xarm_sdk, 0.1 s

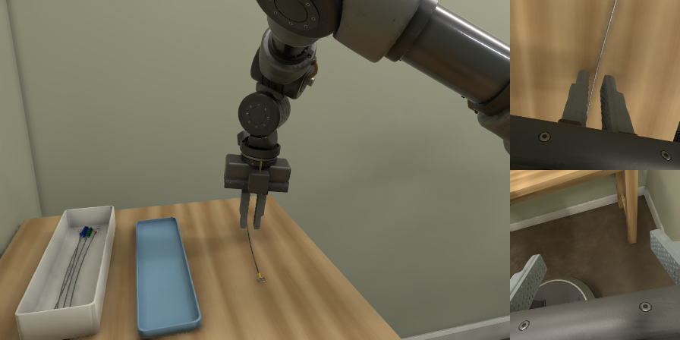R 454 -24 232, -2 82 -57, 100 0 -5, 110. L 452 561 37, 12 9 -99, -18 -98 -11, 14. Camera -212 743 349, 92 -26 -30, -28 -96 0
right.set_servo_cartesian([453.8, -24.4, 232.0, -175.3, -55.3, 85.9])
right.set_gripper_position(850)
left.set_servo_cartesian([452.5, 560.7, 37.5, -173.7, -5.7, -11.1])
left.set_gripper_position(109)

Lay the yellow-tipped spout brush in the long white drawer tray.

right.set_servo_cartesian([453.6, -24.5, 232.1, -175.3, -55.4, 85.9])
left.set_servo_cartesian([454.8, 562.4, 25.4, -178.5, -1.2, -10.7])
